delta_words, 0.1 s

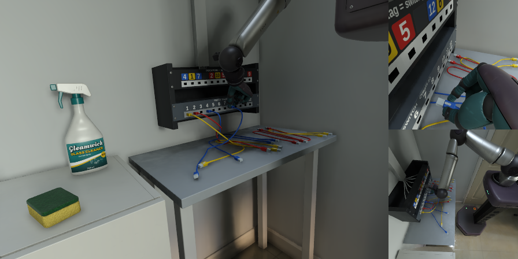R 153 84 859, -29 83 48, 85 0 52, 2, tips 16 35 125, 16 58 126, 7 45 63, -10 43 56, -22 42 51. Base. Camera 1031, -2 20 98, 100 8 0

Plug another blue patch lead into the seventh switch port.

R left 6 down 7 away 9 tipnear 3 tipright 2 close 1t501512497i502488496m500500500r500500500l500500500 B500500500
